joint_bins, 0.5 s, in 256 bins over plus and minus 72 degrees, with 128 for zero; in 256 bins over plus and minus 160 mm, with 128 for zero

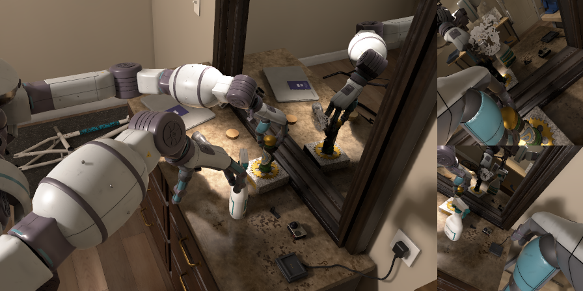R joints 29 116 20 120 102 -66 39, 578 -385 1324, 0 0 -100, 100 0 0, 119, tips 21 -14 152, 30 130 154, 6 130 155. L joints 110 15 -72 67 50 -75 45, 960 -44 1088, 3 1 -100, -99 10 -3, 36, tips 18 -28 153, 31 -82 155, 6 -85 155. Torso joints 454. Base. Camera 314 -1003 2052, 32 68 -66, 92 -38 5

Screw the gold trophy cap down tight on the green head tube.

128 128 128 128 128 128 128 255 128 128 128 128 128 128 128 128 128 128 128 128 128 128 128 128 83 124 139 130 129 120 130 128 125 129 128 128 128 128
